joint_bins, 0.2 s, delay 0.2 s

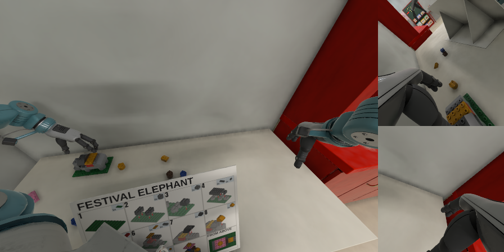R joints 100 47 -86 115 -121 81 -110, 526 -178 260, 0 0 -100, 100 0 0, 96, tips 15 -12 123, 21 106 124, 4 106 125. L joints 56 101 -78 70 147 -73 -108, 284 610 143, 0 0 -100, -51 86 0, 96, tips 15 12 123, 23 -102 125, 6 -102 125. Torso joints 301. Base. Camera 148 34 585, 70 30 -65, 40 -92 0

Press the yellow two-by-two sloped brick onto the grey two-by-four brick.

128 128 128 128 128 128 128 255 128 128 128 128 128 128 128 128 128 128 128 128 131 128 131 127 238 128 120 129 128 134 129 128 134 128 128 128 128 128
